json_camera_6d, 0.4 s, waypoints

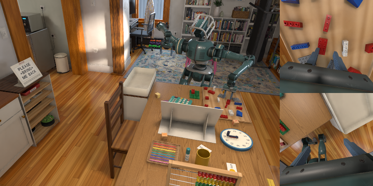R 279 -418 2189, -1 87 49, -85 -27 46, 110. L 815 39 1910, -1 87 50, -85 -27 46, 45. Base. Camera 1768, 1 -87 -49
{"right": {"position": [0.279, -0.418, 2.189], "rotation": [-0.530, 0.412, -0.741, -0.848, -0.271, 0.456], "gripper": 0.110}, "left": {"position": [0.815, 0.039, 1.910], "rotation": [-0.532, 0.418, -0.736, -0.846, -0.274, 0.457], "gripper": 0.045}, "base": [0.000, 0.000, 0.000]}

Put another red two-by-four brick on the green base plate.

{"right": {"position": [0.279, -0.418, 2.189], "rotation": [-0.530, 0.412, -0.741, -0.848, -0.271, 0.456], "gripper": 0.110}, "left": {"position": [0.829, 0.051, 1.905], "rotation": [-0.485, 0.431, -0.761, -0.874, -0.249, 0.417], "gripper": 0.045}, "base": [0.000, 0.000, 0.000]}
